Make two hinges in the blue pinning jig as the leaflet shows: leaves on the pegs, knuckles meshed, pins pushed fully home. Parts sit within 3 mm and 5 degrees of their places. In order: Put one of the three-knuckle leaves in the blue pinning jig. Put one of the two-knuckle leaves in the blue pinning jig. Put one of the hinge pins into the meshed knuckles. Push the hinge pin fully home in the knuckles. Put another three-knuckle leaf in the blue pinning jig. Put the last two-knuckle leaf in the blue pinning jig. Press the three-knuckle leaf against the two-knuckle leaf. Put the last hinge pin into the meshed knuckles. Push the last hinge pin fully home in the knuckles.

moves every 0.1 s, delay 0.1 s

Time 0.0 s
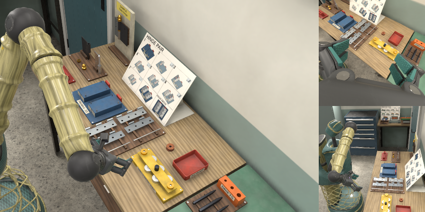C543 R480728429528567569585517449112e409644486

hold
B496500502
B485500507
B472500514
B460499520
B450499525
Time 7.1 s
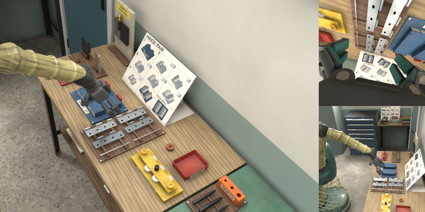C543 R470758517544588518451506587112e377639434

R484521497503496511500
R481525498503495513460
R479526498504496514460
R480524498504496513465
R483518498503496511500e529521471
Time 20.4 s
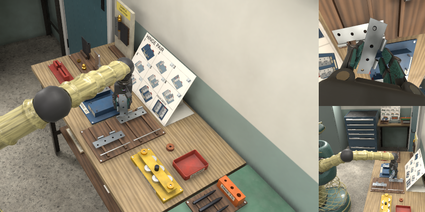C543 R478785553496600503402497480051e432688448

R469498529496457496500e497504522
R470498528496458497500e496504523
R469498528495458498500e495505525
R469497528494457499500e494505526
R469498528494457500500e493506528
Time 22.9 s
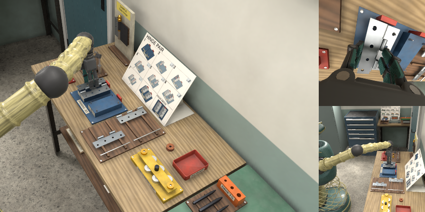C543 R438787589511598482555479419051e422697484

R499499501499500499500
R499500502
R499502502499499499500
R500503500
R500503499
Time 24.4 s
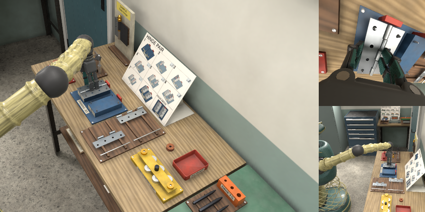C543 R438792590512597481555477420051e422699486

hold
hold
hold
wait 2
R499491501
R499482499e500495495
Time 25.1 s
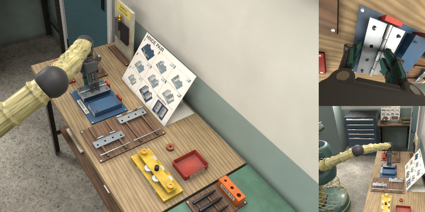C543 R438792590512597481555477420061e422699486

R502476488501500499500
R508478475503500499496
R512486462504500499500
R514496454504499498500
R515501451504499498500e517491445
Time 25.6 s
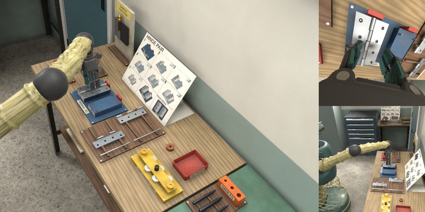C543 R441782580514598485555480419057e425692473

R515501451505500498494e516495444
R515502451505500498500e514497443
R515502452504499498495e511499444
R515502452504499498500e509501444
R515502451504500498500e508504443
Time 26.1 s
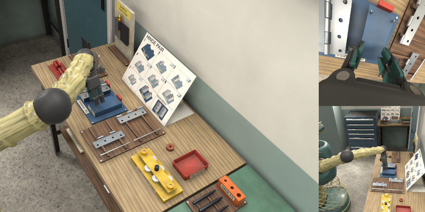C543 R450783554518598494555485418046e433689443

R516501451504500498500e506506441
R515501451504500498500e505510441
R515502451504500498500
R515502451504499498500
R515502451504499498500e499522439
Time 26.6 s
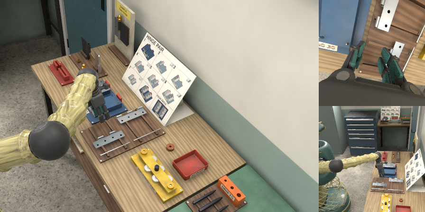C543 R459784527522598503555491417046e437693410

R515502451504500498500e498528438
R516502451504500498500
R515502452504500498500
R513503457504500498500
R512503463503500498500e493538456
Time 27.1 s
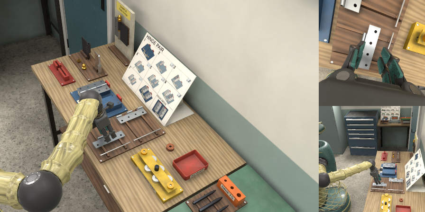C543 R467786501525596513556496417046e436709376

R510505475501500499500e496529472
R507506487500500500500
R503503496
hold
hold
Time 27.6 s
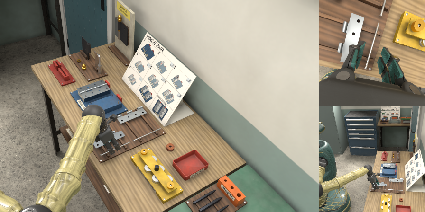C543 R472788489526595517557499418046e434722362

hold
R501505501500500500488
R502510502500500499478
R503514503
R504514503500500500500
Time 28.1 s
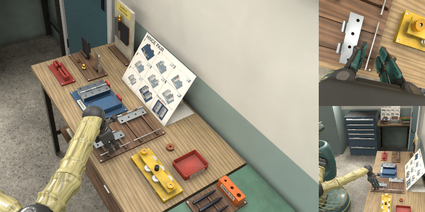C543 R472790489526595516557499418025e434722362

R503512503
R502509502
R500504501
R499501501
hold
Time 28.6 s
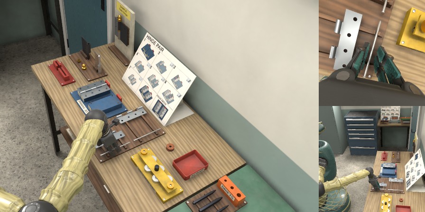C543 R474796490526595516557499418024e435722365

R500500500500500500476
R500499500
hold
hold
hold
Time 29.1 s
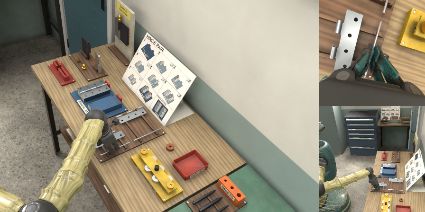C543 R474796491526595516557499418005e435722365

hold
R499490500
R496482502
R485479512e500487508
R474483524e502478518
R465490533e504472529
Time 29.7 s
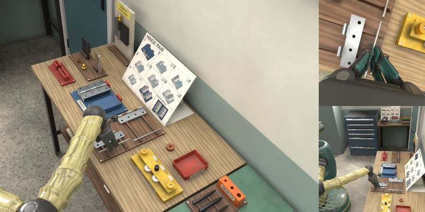C543 R471790492526595517557499418005e435719366

R460496536
R459500537
R459501537e503473539
R459501537e503477541
R459501537e501477543
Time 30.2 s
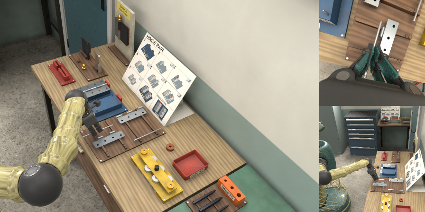C543 R451788511527595516556498417005e436702385

R459501538e500477544
R459501538e498478547
R459501537e496479548
R459501537e494481548
R459500537e493483549
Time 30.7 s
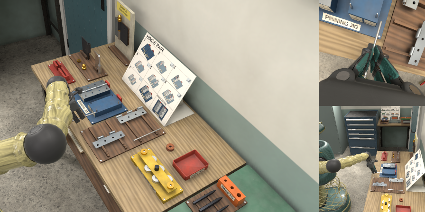C543 R429789530527595515556497417005e435690411

R459500537e491484549
R460501538e490487550
R463501538
R473502537
R484502535
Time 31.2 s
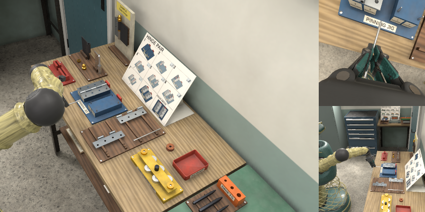C543 R407790550527595515556497417005e429681439

R498502525501500501500e499505521
R508501514
R510500506
hold
R501500501
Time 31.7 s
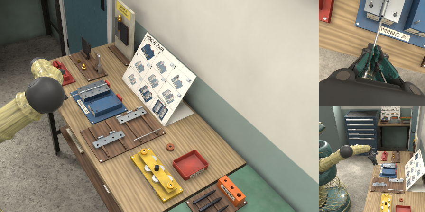C543 R405791561526595516556499417005e427682450

hold
hold
hold
hold
R502500502
R504500504
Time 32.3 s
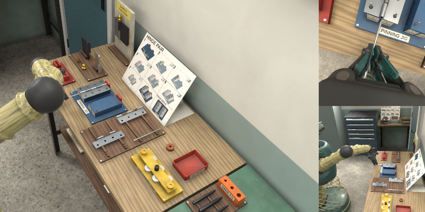C543 R406791561526595516556498417005e427682451

R505500505
R505500504
R504500502
hold
hold
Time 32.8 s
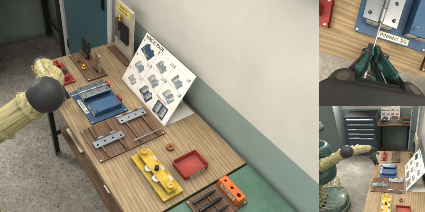C543 R408791563527595516556498417005e427683451

hold
R504500503
R508500506
R513500509
R515500510e505508504
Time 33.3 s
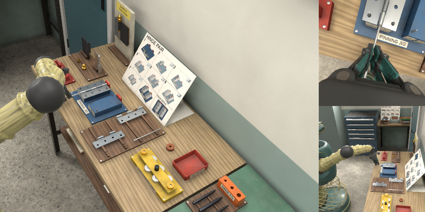C543 R410791565527595516556498417005e427683452

R516500510
R515501509
R511501507
R507501505500500500514
hold
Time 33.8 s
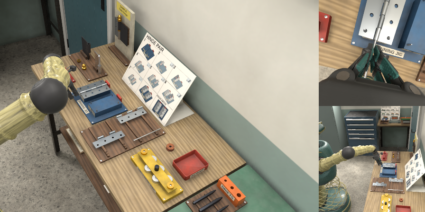C543 R418791570526595516556499417005e429686454

R501500501
hold
R498499499
R492501495
R485501491500500499500e498496496
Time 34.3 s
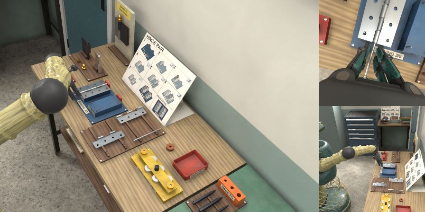C543 R418791570526595516556499417020e429686454

R475501485e496493495
R468502480501500499500e494489494
R466503478e493488494
R467503479500500499500e494490496
R475503484500500499500
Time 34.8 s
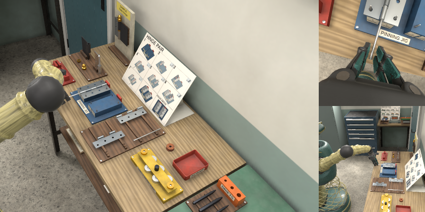C543 R405792561528594518556499417020e426682451

R484502490
R492500496
hold
hold
R500500500500500500480
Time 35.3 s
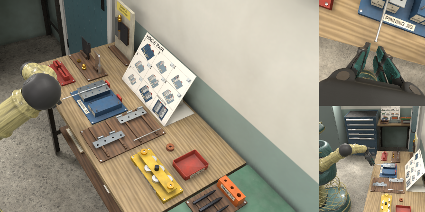C543 R397793556529594518556498417020e425679451

hold
hold
hold
R501500501
R505500504
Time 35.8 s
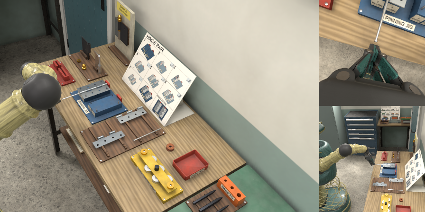C543 R398793556529594518556498417000e425679451

R511500507
R519499512e505507502
R525499516e506510503
R530499520e506510505
R531499520e506510506
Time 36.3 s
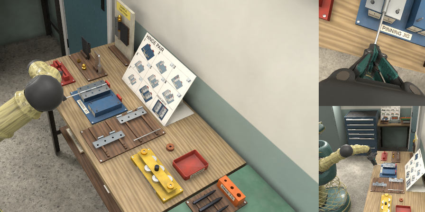C543 R405793561529594518556498417000e426682452

R527499518e505509506
R522499514
R515499509
R508499506
R503500503
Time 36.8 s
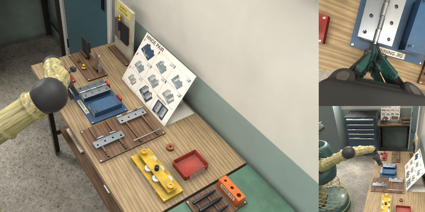C543 R418793570528594518556498417000e429686455

R502500502
hold
hold
R501491500500500499510
R500482498501502500515
R504472494504509502500e499492483
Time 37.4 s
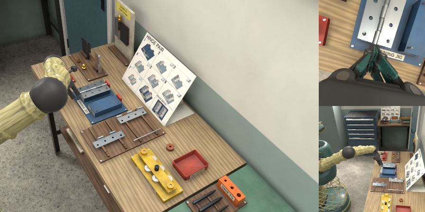C543 R419792571529594517556498417000e428686455

R510470490506518504516e500493477
R520478488509527507500e502496476
R528490488511534509506e505500477
R532498488512537510500e507504479
R533502488512538510507e507506481
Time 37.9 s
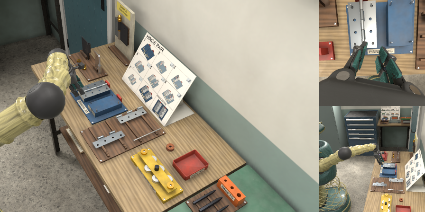C543 R427780566526595519520514403037e429683443

R533503489512538510500e506506484
R533503489511537510506e506506484
R534503488511537510500e506507484
R534503488511538511507e505506485
R533503488510538511500e505506487
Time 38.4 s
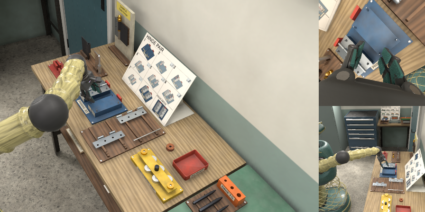C543 R445782560523595522448531420050e433686434

R533503489510537511504e504506488
R533504489510537511500e504506489
R533503488510537511500e504505490
R533502489509538512500e504505491
R533503489509538512500e503505493
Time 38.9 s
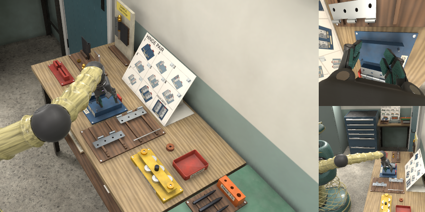C543 R464784554519595525405524481061e435690427

R533504489509537512500e503505494
R533503488508537512500e503505495
R533502488508537512500e503505497
R532503490507536512500e502505498
R527504491506531510500e502504500
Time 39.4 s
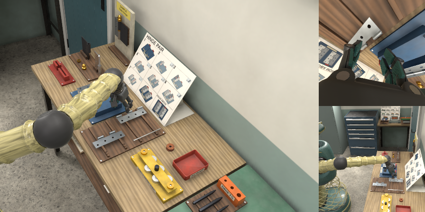C543 R482785548515595527414499551061e437693424

R522504493505525508500
R515504496504517505500
R509504499502510503500
R503503500
R501501500500501500500
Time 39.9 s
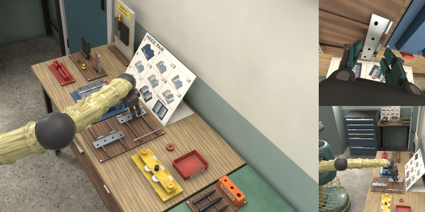C543 R493788545513595528444484581061e438695425

hold
hold
R500507503500500500500
R501514505
R502517506
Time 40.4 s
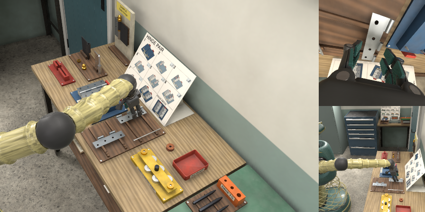C543 R494789546513595529444483581061e439695426

R502514505
hold
R499502501
hold
R499500500500500500479
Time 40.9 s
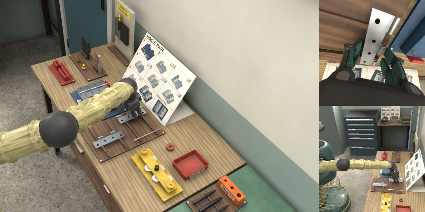C543 R494795548513595528445483582061e440697429

hold
hold
R500499500
hold
hold
hold
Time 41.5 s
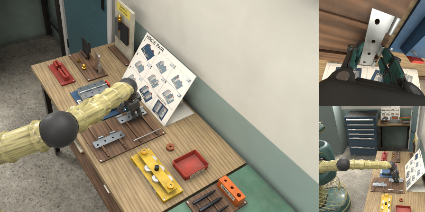C543 R494796548513595528445483582051e440697429

hold
hold
R499498500
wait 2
R499499501
hold
R499497500e501502498
R498489500e500499496
